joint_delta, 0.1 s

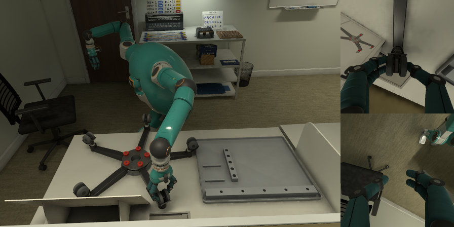R joints 114 139 -85 130 107 -86 -84, 282 -472 192, 1 0 -100, -18 98 0, 38, tips 0 -28 146, 12 27 147, -12 27 146. L joints 71 109 -76 61 -58 70 146, 377 728 95, 3 1 -100, -100 3 -3, 36, tips 0 25 144, 12 -28 146, -12 -28 146. Torso joints 380. Base. Camera 630 1251 872, -41 -71 -56, -85 52 -3

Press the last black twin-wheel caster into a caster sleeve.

R500501498499499502498501t500500500i500500500m500500500 L503507504505496504504485t500462481i500533488m500532488
